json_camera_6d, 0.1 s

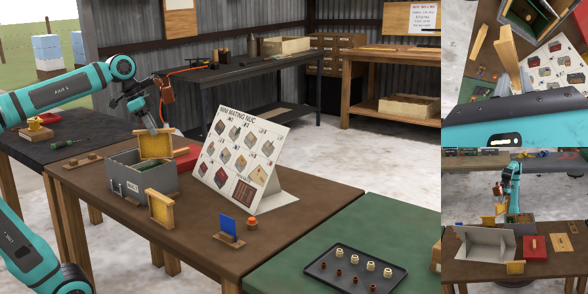R -217 -54 1400, 43 85 30, 0 -33 94, 21. Base. Camera 673, -6 -94 -34
{"arm": {"position": [-0.217, -0.054, 1.400], "rotation": [-0.904, 0.404, 0.140, -0.001, -0.328, 0.945], "gripper": 0.021}, "base": [0.000, 0.000, 0.000]}

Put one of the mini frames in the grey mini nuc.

{"arm": {"position": [-0.240, -0.063, 1.429], "rotation": [-0.888, 0.460, -0.025, -0.192, -0.320, 0.928], "gripper": 0.014}, "base": [0.000, 0.000, 0.000]}
